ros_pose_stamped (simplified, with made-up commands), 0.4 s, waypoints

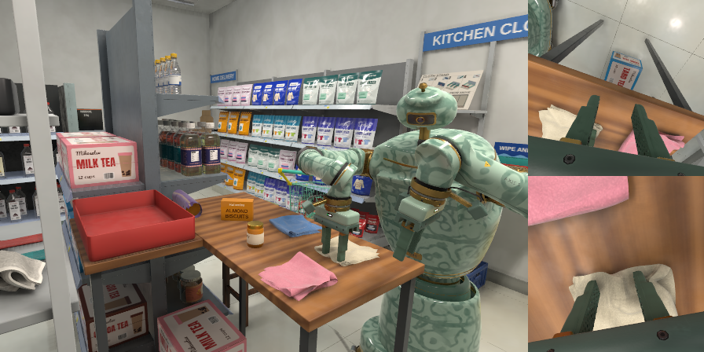R 606 20 15, 1 -1 -100, -1 -100 1, 42. L 610 215 98, 2 -24 -97, 99 14 -2, 40. Base. Camera 1204 544 374, -57 -80 -20, -82 58 2
right_pose: {position: {x: 0.6057, y: 0.0197, z: 0.0148}, orientation: {x: 1.000, y: -0.004, z: 0.004, w: 0.005}}
right_gripper: {position: 0.0424}
left_pose: {position: {x: 0.6104, y: 0.2148, z: 0.0976}, orientation: {x: 0.652, y: 0.749, z: -0.084, w: 0.084}}
left_gripper: {position: 0.0404}
base: {forward: 0.0000, left: 0.0000, turn_left: 0.000}

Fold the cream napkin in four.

right_pose: {position: {x: 0.6056, y: 0.0194, z: 0.0110}, orientation: {x: 1.000, y: -0.004, z: 0.000, w: 0.006}}
right_gripper: {position: 0.0300}
left_pose: {position: {x: 0.6108, y: 0.2148, z: 0.0974}, orientation: {x: 0.652, y: 0.749, z: -0.084, w: 0.083}}
base: {forward: 0.0000, left: 0.0002, turn_left: 0.000}
